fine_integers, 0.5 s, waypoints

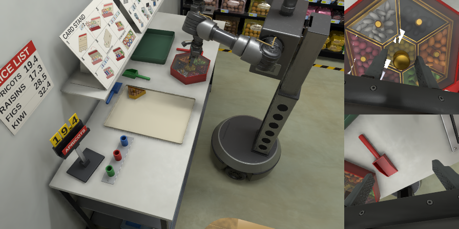R 589 -241 203, 0 0 -100, -17 -98 0, 110. L 512 49 85, 22 10 -97, 39 -92 0, 52. Base. Camera 69 1313 1186, 26 -57 -78, -91 -41 -1
58909,-24098,20348,-31287,2757,-53,11000,51233,4902,8517,-30087,-6074,-3587,5190,0,0,0

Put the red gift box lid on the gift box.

58912,-24077,20352,-31289,2757,-52,11000,50831,4720,14387,-30088,-6077,-3585,5190,2,0,5
